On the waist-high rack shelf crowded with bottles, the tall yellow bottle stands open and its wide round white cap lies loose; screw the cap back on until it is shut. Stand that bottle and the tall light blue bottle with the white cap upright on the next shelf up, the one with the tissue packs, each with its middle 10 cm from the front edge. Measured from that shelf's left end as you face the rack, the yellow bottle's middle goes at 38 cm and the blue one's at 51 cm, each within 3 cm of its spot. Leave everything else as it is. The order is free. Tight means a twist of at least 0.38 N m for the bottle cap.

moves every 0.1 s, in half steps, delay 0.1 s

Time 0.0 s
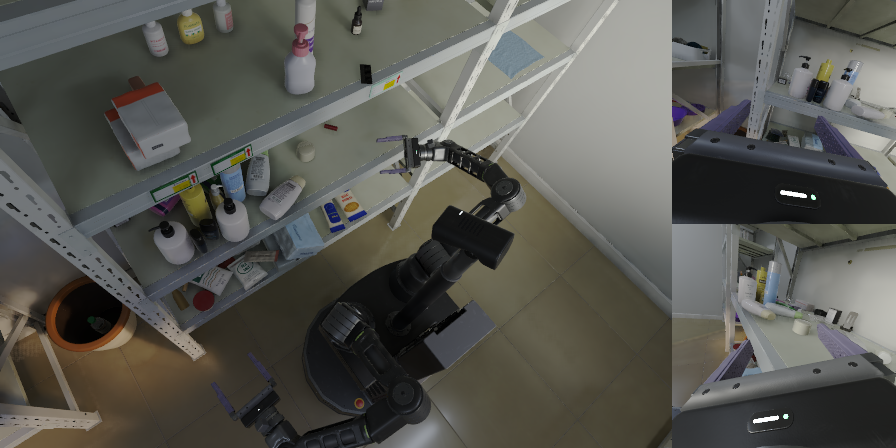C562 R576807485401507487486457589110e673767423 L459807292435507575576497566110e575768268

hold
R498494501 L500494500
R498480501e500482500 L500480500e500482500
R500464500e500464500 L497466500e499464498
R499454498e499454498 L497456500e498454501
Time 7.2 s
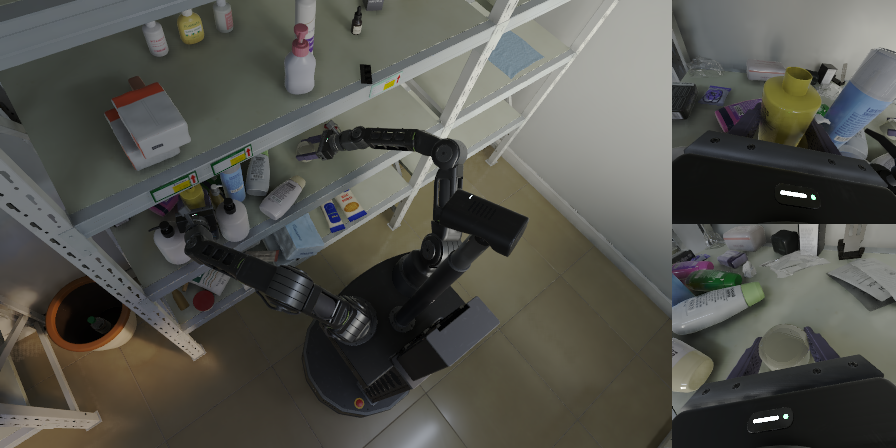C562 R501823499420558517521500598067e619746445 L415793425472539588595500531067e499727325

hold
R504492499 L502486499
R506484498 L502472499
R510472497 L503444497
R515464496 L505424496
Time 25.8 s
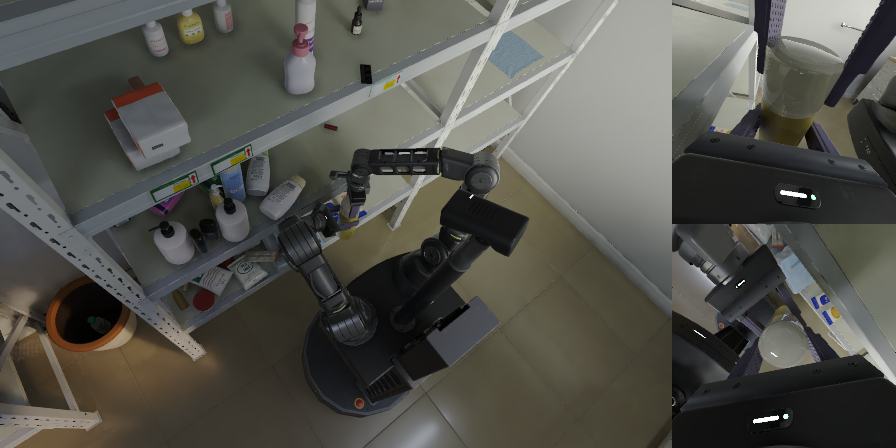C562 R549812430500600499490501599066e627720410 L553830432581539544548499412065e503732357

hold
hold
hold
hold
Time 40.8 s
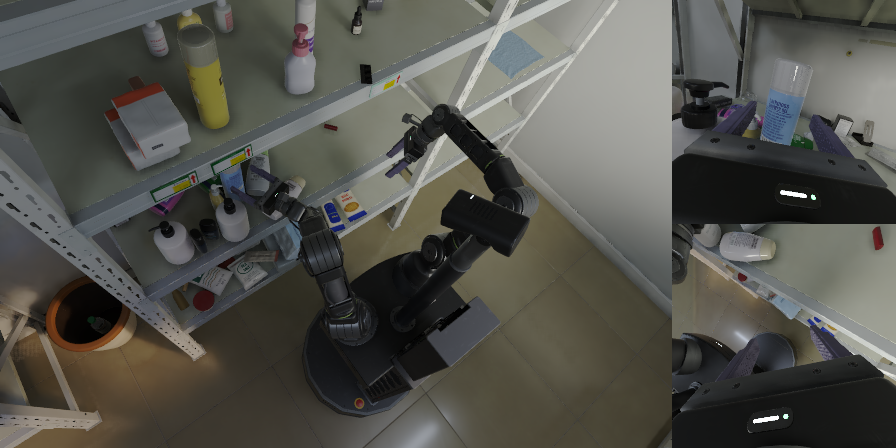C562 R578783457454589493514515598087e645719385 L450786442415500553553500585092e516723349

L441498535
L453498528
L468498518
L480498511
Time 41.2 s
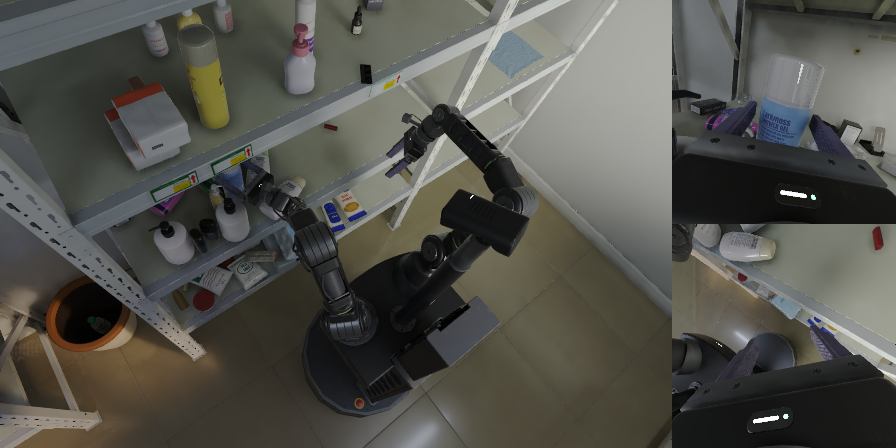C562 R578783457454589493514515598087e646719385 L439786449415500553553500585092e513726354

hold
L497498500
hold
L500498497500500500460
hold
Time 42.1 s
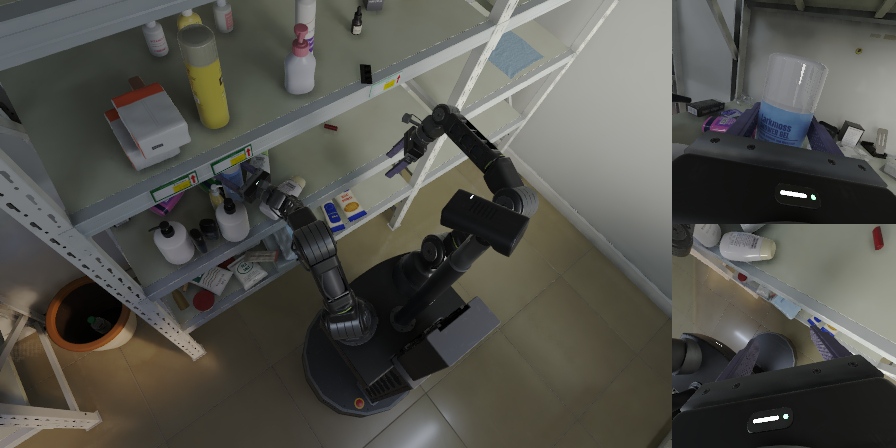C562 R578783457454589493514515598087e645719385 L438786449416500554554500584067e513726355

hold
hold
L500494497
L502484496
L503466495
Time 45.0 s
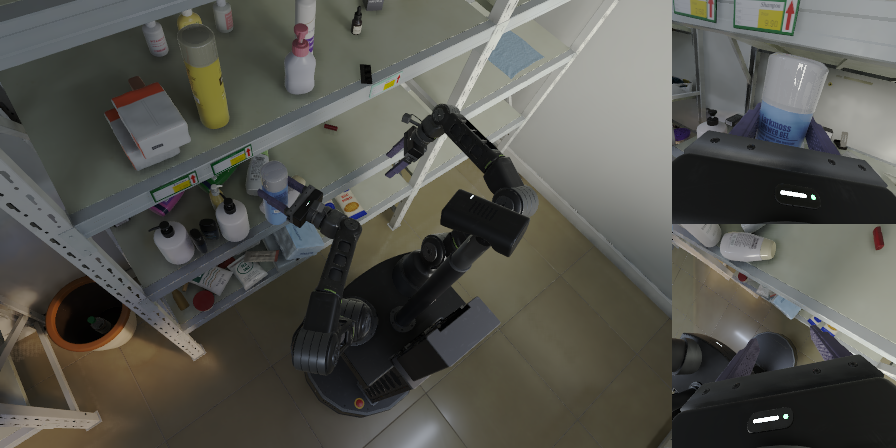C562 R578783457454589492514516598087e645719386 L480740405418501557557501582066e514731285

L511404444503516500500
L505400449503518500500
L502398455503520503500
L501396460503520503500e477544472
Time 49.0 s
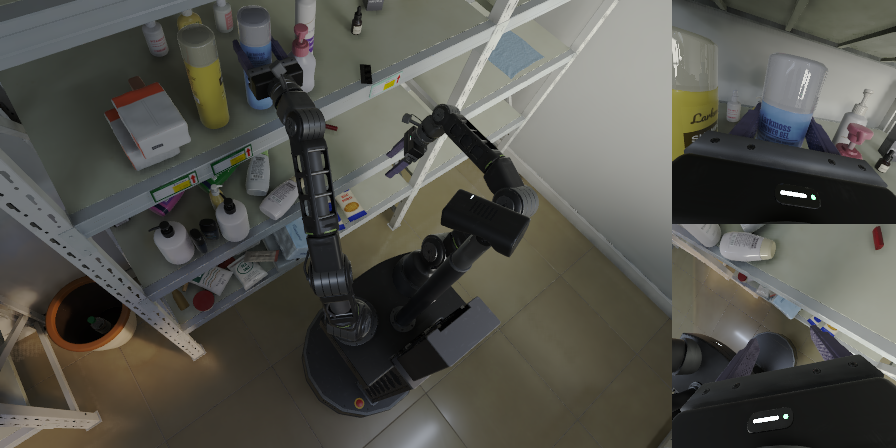C562 R578783457454589493514515598087e645719386 L471660451452499588588500548066e522717331

hold
hold
hold
L502500496
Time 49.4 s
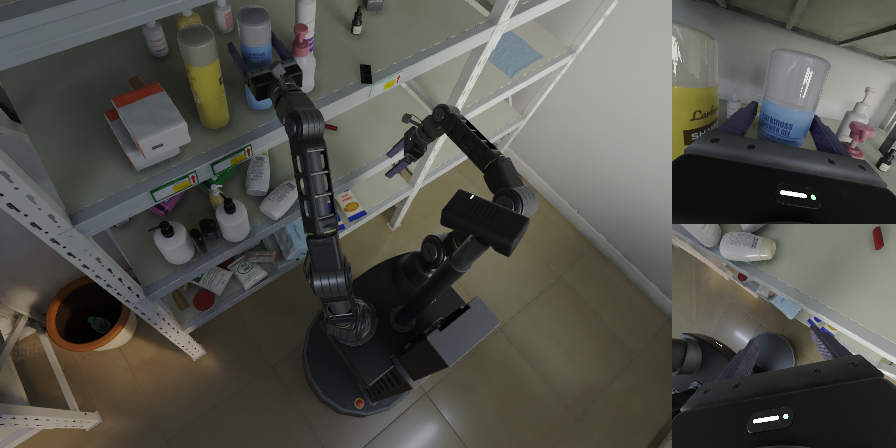C562 R578783457454589493514515598087e645719385 L470662451452500588588500548088e521717331

L507498486
L514498473
L526498453
L533498437
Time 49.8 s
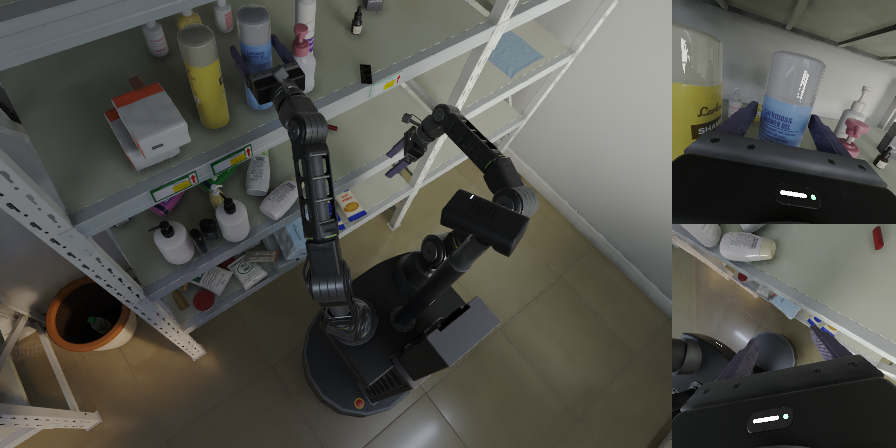C562 R578783457454589492514516598087e645719386 L473662446452500588588500548088e521717324

L540496423
L544496418
L540496423
L535498432
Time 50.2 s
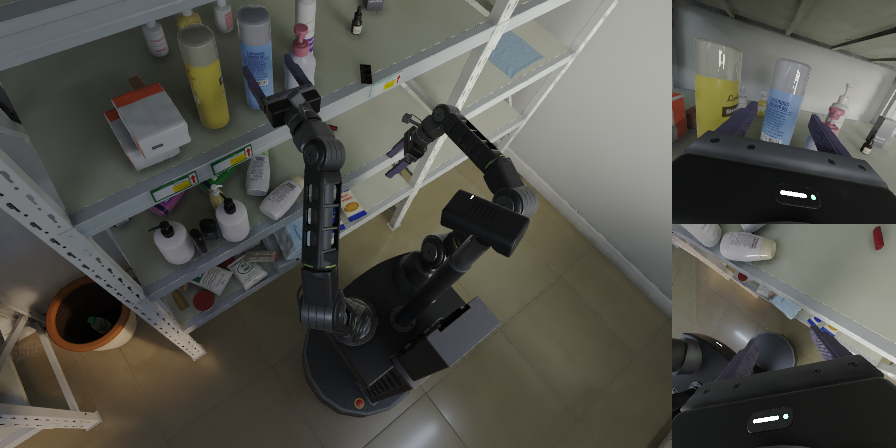C562 R578783457454589492514515598087e645719386 L481661431452499588588499548088e517720312

L528500452
L519500469
L509500485
L502498496498500501500e493502501
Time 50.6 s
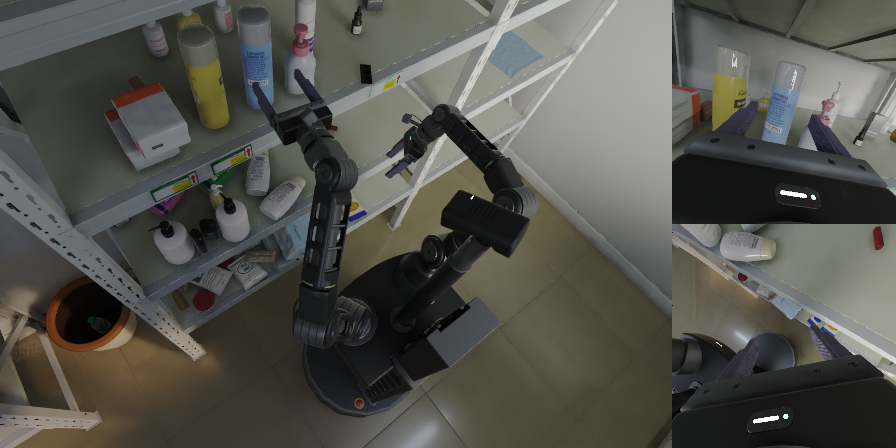C562 R578783457454589493514515598087e645719386 L487661421452500588588499548088e514722304

Le494502505
hold
hold
hold
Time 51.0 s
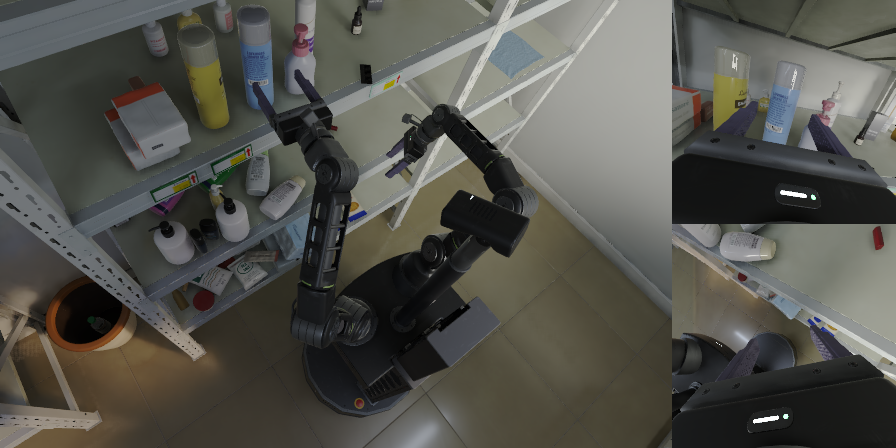C562 R578783457454589493514515598087e645719385 L486661421452500588588500548088e513723304

hold
hold
hold
hold
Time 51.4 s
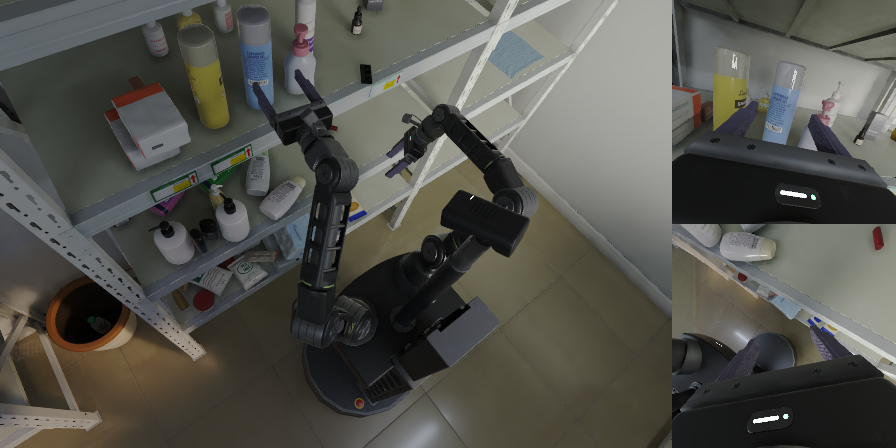C562 R578783457454589493514515598087e645719385 L486661421452500588588500548088e513723304

hold
hold
hold
hold
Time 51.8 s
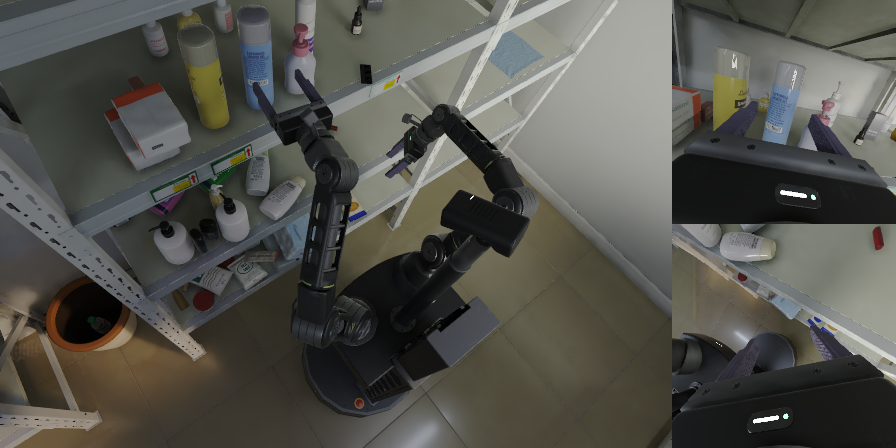C562 R578783457454589493514515598087e645719385 L486661421452500588588500548088e513723304

done
